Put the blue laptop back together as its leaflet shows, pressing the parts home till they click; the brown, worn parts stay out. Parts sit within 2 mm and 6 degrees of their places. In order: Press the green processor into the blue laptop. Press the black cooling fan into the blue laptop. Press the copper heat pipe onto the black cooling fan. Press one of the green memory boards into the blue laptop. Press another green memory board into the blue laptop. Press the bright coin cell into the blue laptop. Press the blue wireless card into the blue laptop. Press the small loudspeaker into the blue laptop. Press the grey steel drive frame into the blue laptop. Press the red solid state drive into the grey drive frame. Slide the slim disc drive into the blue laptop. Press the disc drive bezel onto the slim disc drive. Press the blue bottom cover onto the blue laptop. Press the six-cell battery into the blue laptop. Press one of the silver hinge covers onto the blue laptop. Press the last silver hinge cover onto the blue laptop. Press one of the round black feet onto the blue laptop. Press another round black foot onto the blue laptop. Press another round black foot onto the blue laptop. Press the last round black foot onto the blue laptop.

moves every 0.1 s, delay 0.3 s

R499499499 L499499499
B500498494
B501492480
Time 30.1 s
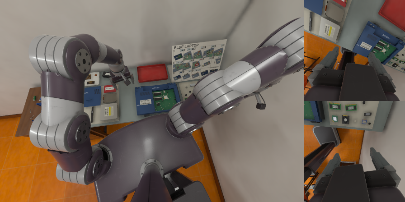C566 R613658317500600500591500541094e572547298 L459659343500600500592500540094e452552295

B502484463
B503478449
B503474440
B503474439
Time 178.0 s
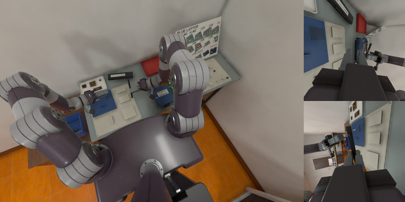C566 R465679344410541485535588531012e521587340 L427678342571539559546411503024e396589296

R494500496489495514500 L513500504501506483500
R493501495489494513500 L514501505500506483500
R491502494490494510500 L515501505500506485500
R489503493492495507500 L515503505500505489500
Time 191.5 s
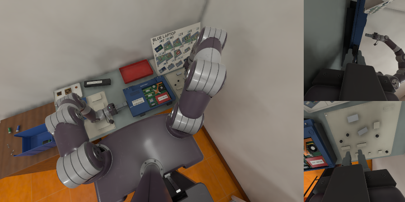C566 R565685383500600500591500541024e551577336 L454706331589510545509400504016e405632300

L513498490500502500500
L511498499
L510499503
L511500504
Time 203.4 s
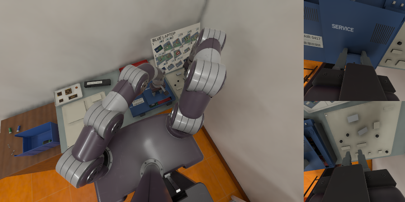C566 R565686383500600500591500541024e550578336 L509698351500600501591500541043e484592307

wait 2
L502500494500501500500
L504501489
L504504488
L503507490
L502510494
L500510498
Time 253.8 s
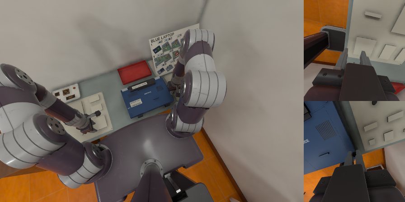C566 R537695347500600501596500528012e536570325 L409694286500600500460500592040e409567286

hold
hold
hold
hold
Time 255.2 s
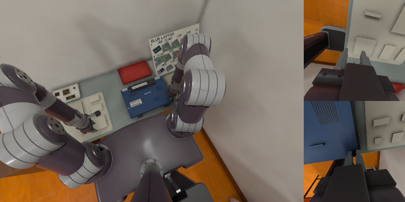C566 R536702342500600500592500540012e536576328 L409694286500600500460500592040e409567286

hold
R500501499500500500510
R500501499500500500507
hold
hold
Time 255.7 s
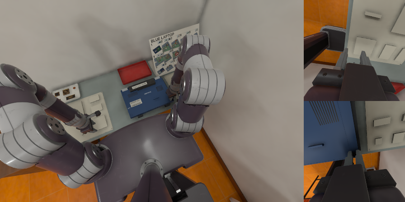C566 R536703343500600500592500540012e536577328 L409694286500600500460500592040e409567287

R501496499
R501492499
R500491499
R500494499
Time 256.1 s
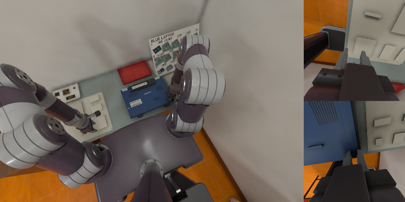C566 R536703342500600500592500540019e536577328 L409694286500600500460500592040e409567286

hold
R500499499
R500499499500500500481
hold
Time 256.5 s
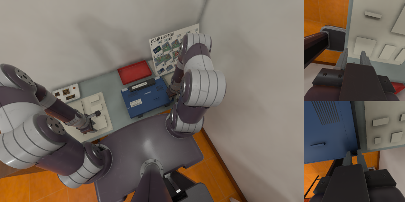C566 R536700343500600500591500540019e536575327 L409694286500600500460500592040e409567286

hold
hold
R500500499
R501503499
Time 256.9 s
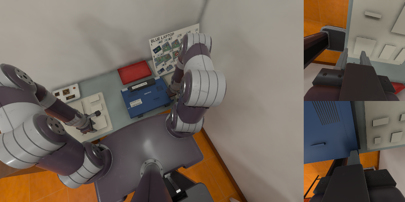C566 R536700343500600500592500540000e536575327 L409694286500600500460500592040e409567286

R501507499
R500508499
R500510499
R500511499
hold
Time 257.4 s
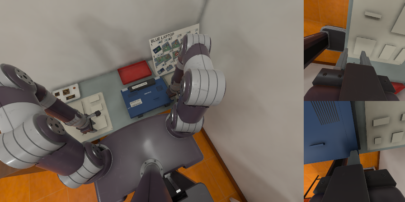C566 R537701343500600500592500540000e536576328 L409694287500600500460500592040e410567287

hold
hold
hold
hold
R500509500
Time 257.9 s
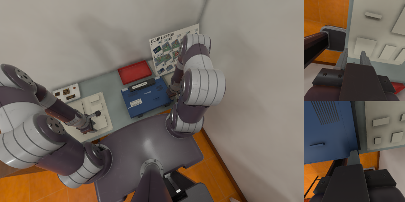C566 R537701343500600501591499540000e536576329 L409694287500600500460500592040e410567288

R501501500
R502492505500500500532
R508489522
R514492537
R518497547
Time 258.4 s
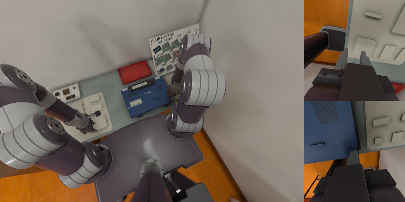C566 R537700343500600500591500541010e536574327 L409694286500600500460500592040e409567286

R519499551
R518499551500500500500
R518500550
R518504547
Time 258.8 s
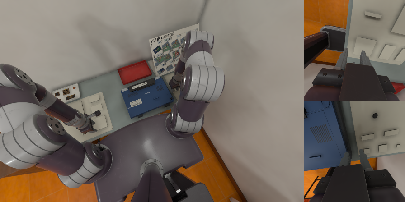C566 R543698363500600500591500541032e540577334 L409694286500600500460500592040e409567286

R516510543
R510517528
R504521512
R501514503
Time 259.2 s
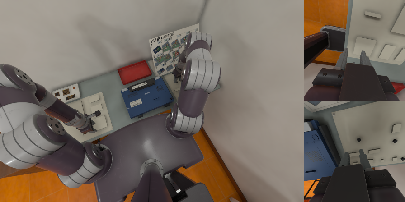C566 R551701383500600499591501541032e544587342 L409694286500600500460500592040e409567286

hold
hold
hold
hold
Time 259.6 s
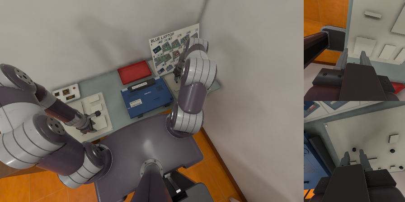C566 R552707386500600499591500540032e545594345 L409694286500600500460500592040e409567286

hold
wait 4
R500508498500500500492
R500516497
R500516497
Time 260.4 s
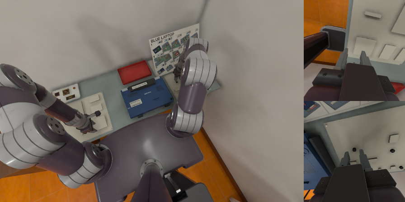C566 R552707386500600500591500540032e545594345 L409694286500600500460500592040e409567286

R500511499
R500509499
R500507499
R500504499
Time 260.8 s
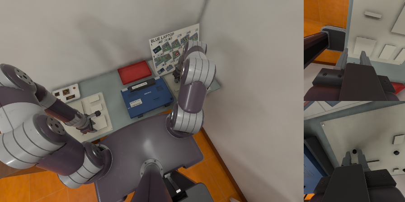C566 R552713386500600499591500540024e545599346 L409694286500600500460500592040e409567286

hold
R500499499
R500499499501500500483
R500499499
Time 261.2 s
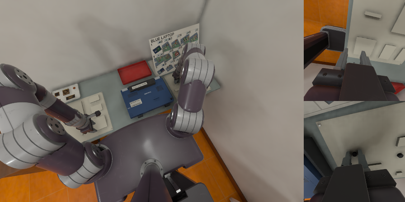C566 R552716386500600500591500540024e545601346 L409694286500600500460500592040e409567286

hold
hold
hold
hold
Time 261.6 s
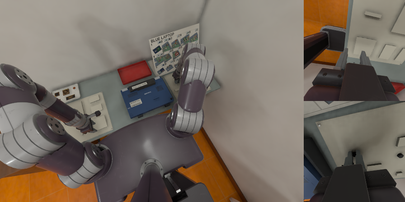C566 R552716386500600500591500540012e545601346 L409694286500600500460500592040e409567286

R500483499
R498466499
R491457498
R482457497499500501500
R467469497
R453484496
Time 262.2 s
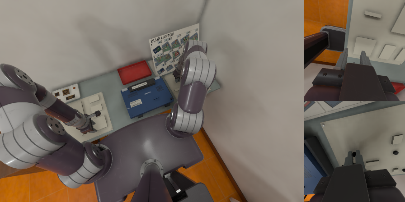C566 R551707386500600501591499540012e544591344 L409694286500600500460500592040e409567286

R446492496
R447496496
R457502496
R469507496
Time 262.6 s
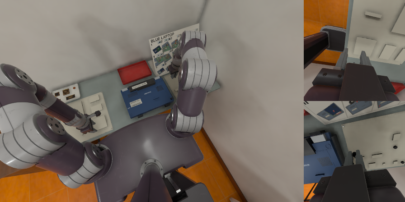C566 R535696385500600500591500540012e533582342 L409694286500600500460500592040e409567286

R484505497
hold
hold
hold
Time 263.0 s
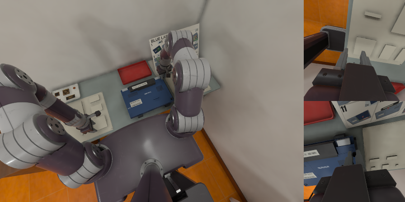C566 R519697383500600500591500541012e525584342 L409694286500600500460500592040e410567286

hold
hold
hold
hold
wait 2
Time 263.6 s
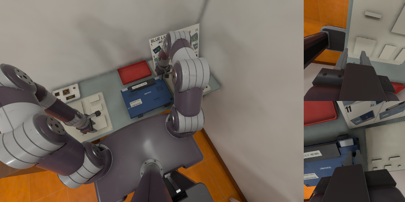C566 R518697383499600500591500540012e525584342 L409694286500600500460500592040e409567286

R499507499500501499500e499510500 Le500500501
R499514499
R499513499
R500508499
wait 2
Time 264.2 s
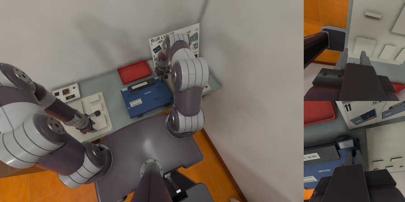C566 R518701383500600500592500540012e524587342 L409693286500600500460500592040e409566286

hold
R500500500500500500510
R500500500500500500507
hold
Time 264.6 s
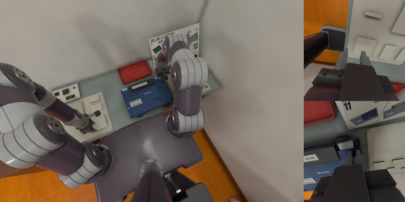C566 R518702383500600500592500540012e524588343 L409693286500600500460500592040e409566286

hold
R501498499
R501494499
R500490499
R500492499
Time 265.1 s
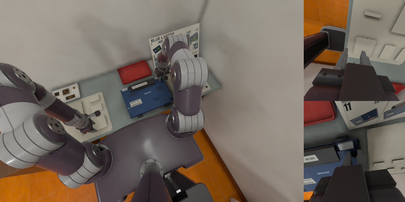C566 R518702383500600500592500540019e524588342 L409693286500600500460500592040e409566286

R500496499
R500498499
hold
hold
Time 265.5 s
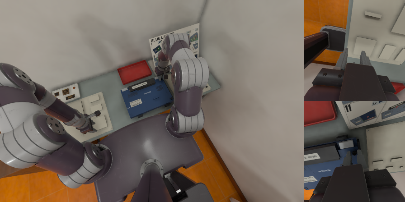C566 R518700383500600500592500540019e524586342 L409693286500600500460500592040e409566286

R500499499500500500481
hold
hold
hold
hold
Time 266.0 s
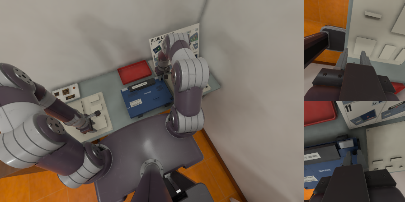C566 R518699383500600500592500540002e524586342 L409693286500600500460500592040e409566286

R501503499
R501507498
R501508498
R500510498
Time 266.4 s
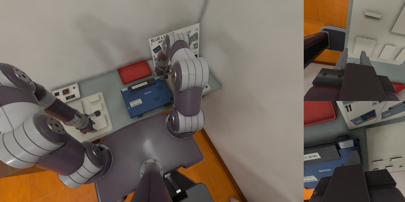C566 R518700383500600500592500540000e524586342 L409693286500600500460500592040e409566286

R500510498
hold
hold
R502499498
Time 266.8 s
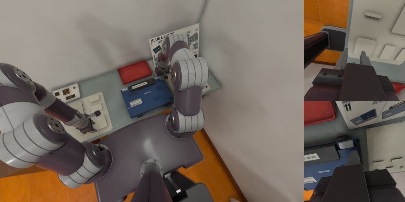C566 R518701385500600501592499540000e524587344 L409693287500600500460500592040e409567288

R506491499499500500532
R523488503
R541492504
R551497504
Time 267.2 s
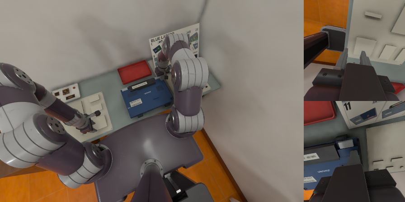C566 R519699383501600500592500540013e525586342 L409693286500600500460500592040e410566286

R554499506
R554499508
R554499507
R554499507
